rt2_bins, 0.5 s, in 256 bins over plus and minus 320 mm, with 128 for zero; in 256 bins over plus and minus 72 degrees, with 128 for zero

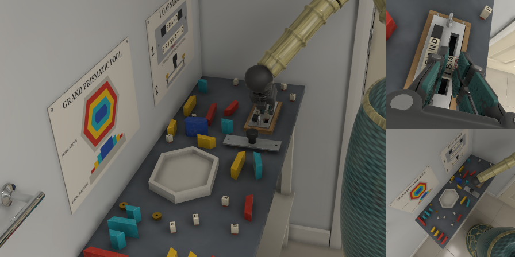R 648 -255 913, 26 -58 -77, -91 -41 0, 17. Base. Camera -259 1017 1791, 60 -60 -52, -73 -68 -5

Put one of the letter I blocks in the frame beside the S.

0 128 128 131 128 128 128 224 128 128 128
